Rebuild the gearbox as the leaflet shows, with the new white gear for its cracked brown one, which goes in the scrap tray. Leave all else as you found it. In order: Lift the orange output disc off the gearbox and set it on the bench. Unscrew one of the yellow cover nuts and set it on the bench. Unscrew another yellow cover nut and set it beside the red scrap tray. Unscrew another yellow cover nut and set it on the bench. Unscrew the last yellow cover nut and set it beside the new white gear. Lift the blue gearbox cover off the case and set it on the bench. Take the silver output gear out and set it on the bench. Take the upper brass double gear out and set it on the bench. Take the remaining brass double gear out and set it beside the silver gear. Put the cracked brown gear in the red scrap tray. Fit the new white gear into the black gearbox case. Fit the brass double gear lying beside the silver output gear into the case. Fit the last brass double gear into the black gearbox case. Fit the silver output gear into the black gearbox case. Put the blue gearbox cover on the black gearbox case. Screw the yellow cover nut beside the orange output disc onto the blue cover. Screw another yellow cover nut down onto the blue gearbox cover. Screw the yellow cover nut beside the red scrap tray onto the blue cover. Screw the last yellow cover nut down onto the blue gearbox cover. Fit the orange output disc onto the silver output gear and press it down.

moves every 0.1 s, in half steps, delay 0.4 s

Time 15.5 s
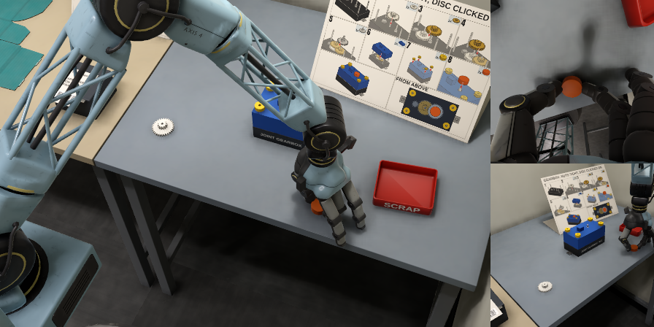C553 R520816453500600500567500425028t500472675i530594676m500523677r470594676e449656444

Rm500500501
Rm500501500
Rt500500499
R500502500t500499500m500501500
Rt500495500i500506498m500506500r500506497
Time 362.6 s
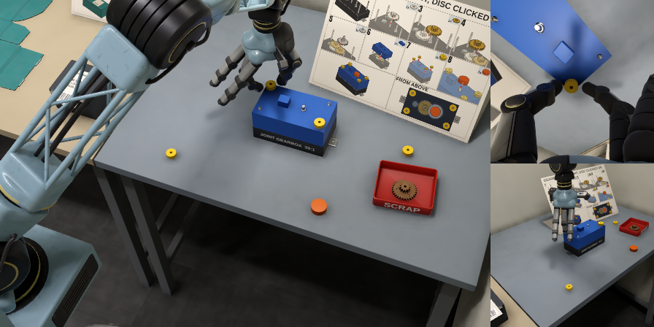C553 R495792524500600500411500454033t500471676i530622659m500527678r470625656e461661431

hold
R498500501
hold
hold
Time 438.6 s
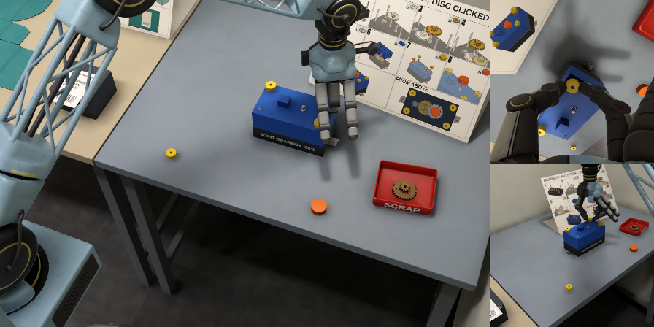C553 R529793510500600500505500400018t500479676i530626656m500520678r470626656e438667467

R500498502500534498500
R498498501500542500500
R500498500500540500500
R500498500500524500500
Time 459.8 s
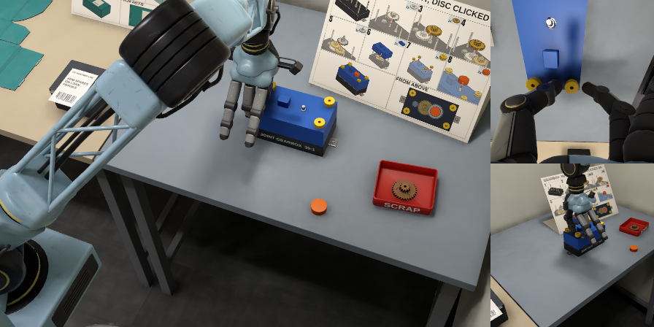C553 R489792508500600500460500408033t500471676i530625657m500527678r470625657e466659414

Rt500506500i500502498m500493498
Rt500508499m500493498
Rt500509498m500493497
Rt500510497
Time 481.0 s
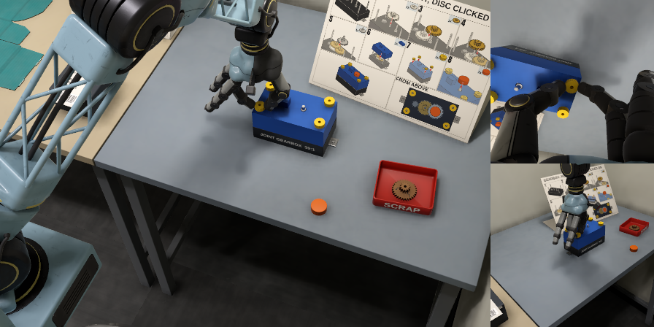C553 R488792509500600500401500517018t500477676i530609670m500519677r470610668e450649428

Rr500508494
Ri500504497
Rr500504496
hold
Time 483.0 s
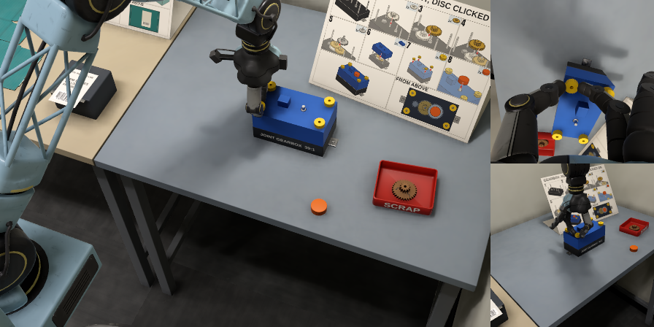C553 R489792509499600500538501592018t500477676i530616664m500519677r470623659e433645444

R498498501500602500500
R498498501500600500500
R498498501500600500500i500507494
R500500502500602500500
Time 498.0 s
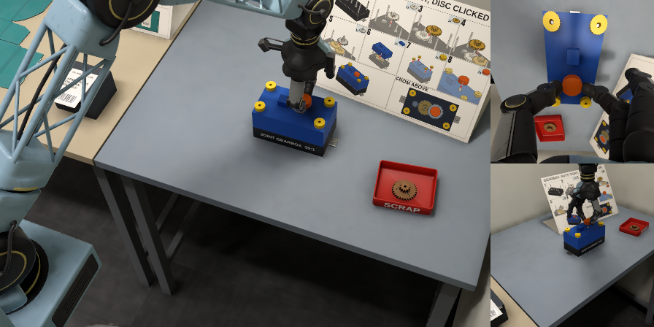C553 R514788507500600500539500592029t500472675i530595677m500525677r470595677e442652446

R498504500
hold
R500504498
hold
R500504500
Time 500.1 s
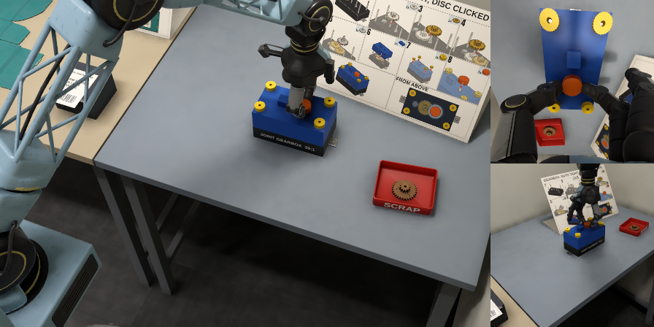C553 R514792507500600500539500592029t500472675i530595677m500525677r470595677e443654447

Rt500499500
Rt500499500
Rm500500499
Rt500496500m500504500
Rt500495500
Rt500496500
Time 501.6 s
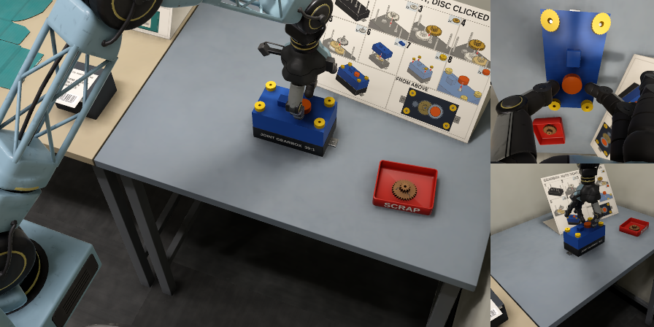C553 R514790507500600500539500592043t500466676i530616665m500532677r470616665e442653446

R487508474498500500500
R494510488
R498510500
R500512500
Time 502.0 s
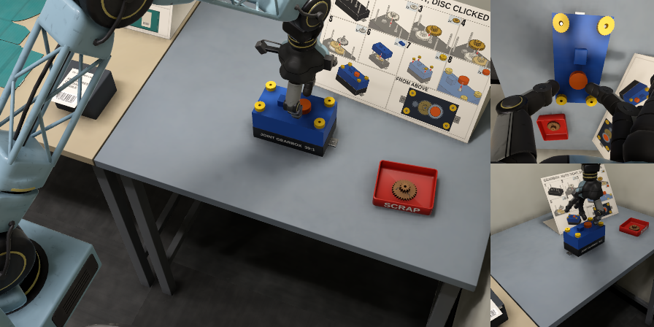C553 R512786502500600501539499592044t500466676i530624657m500532677r470624657e440648442

R500512500
R500514498m500500501
R500516498m500501502
R499518498
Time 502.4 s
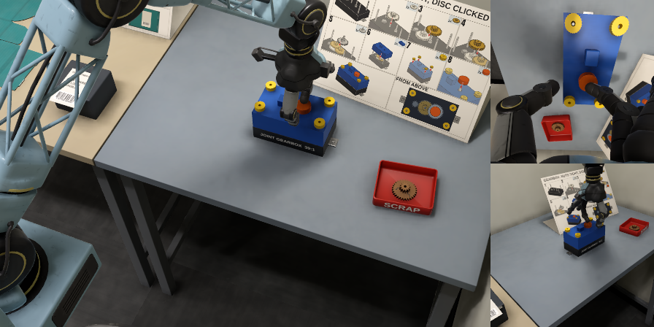C553 R511788500500600500539500592043t500466676i530624657m500532677r470624657e440648443

R499520498m500502503
R499520498
R497520495m500503504
Rm500504504
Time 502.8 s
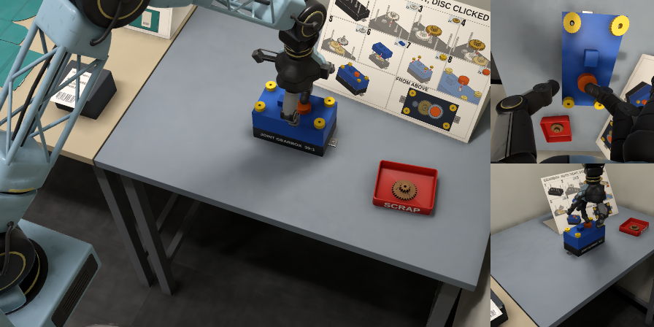C553 R511789500501600501539499592042t500466676i530624657m500531676r470624657e440648442

Rm500505504
Rm500505504
hold
Rm500506504
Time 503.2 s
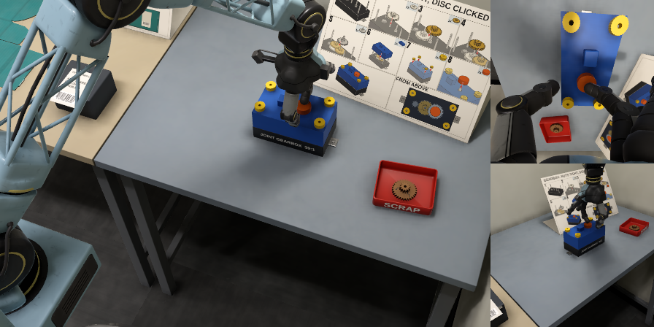C553 R511789500501600502539498592042t500466676i530624657m500531676r470624657e440648442

R499522498m500506504
R499510498t500496500m500510504
R499490498t500492500m500516504
R493458494t500489500m500521503
R484416488t500489500m500518500
R464400471m500504498
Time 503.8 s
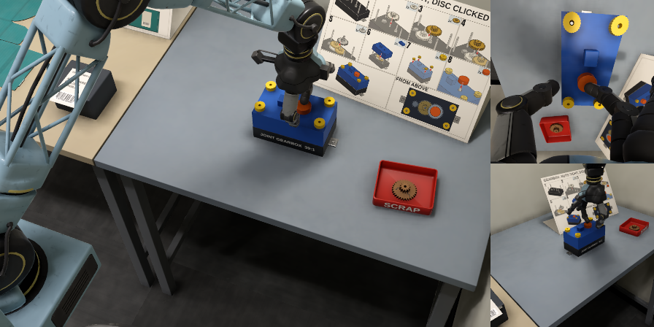C553 R511789500501600502539497592042t500466676i530624657m500531677r470624657e440648442

R440412451m500497497
R422442439m500494498
R416468431
R422488437
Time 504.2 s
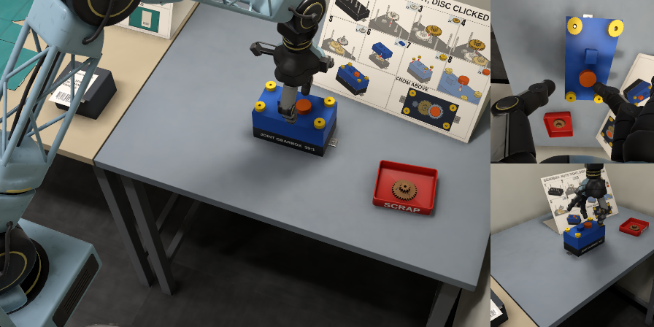C553 R509777498501600500539499592072t500456676i530624657m500551681r470624657e432640437

R440500451
R460504468
R483504486
hold
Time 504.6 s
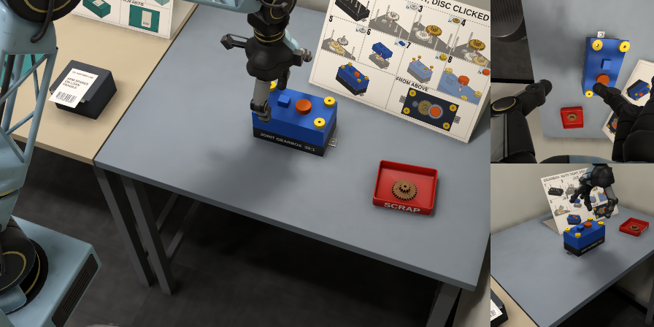C553 R493766485501600500539499592070t500453676i530624657m500546678r470624657e418628425

hold
hold
hold
hold
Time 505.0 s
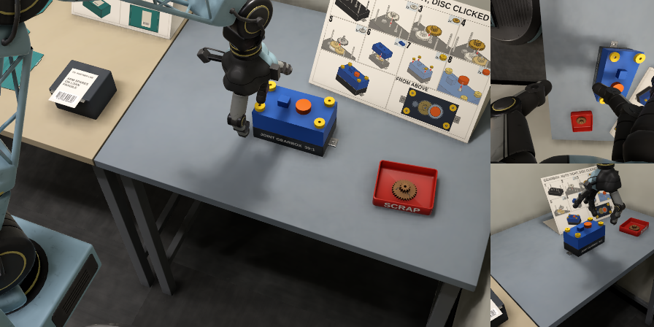C553 R486767479501600500539500592070t500453676i530624657m500546678r470624657e414626422

hold
hold
hold
hold
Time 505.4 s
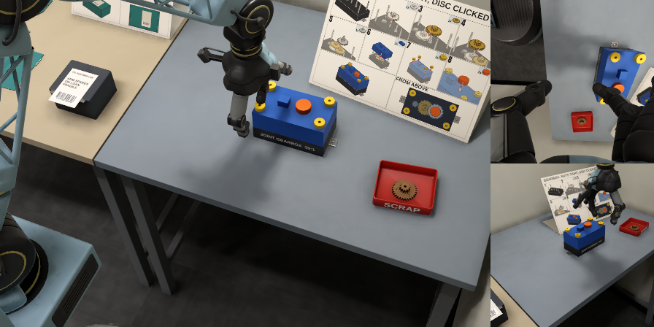C553 R486767479500600500539500592070t500453676i530624657m500546678r470624657e414626422

hold
hold
hold
hold
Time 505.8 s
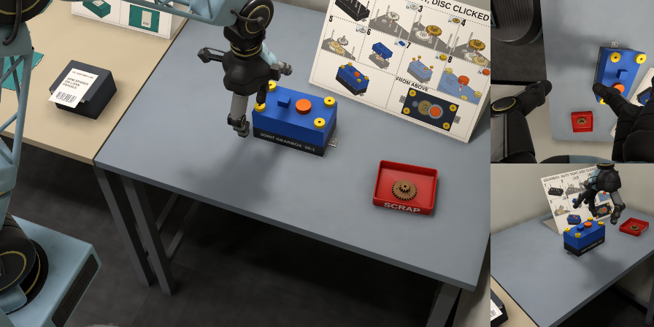C553 R486767479500600500539500592070t500453676i530624657m500546678r470624657e415626422

done
